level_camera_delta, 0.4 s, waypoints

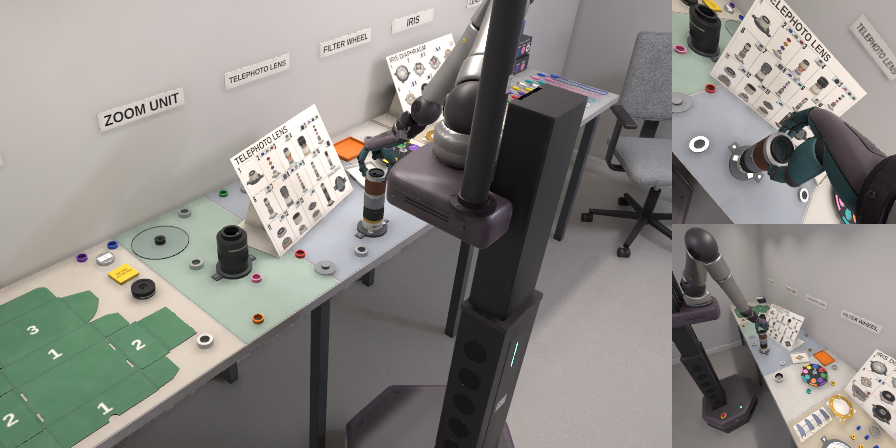R 140 866 1502, 0 100 0, -92 0 40, 51, tips 16 14 124, 24 79 125, 5 80 125, -10 43 56, -22 42 51. Base. Camera 1056, 2 57 82, 100 -3 0

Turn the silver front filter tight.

R499500500500488500513t500491500i500509500m500509500r500500500l500499501
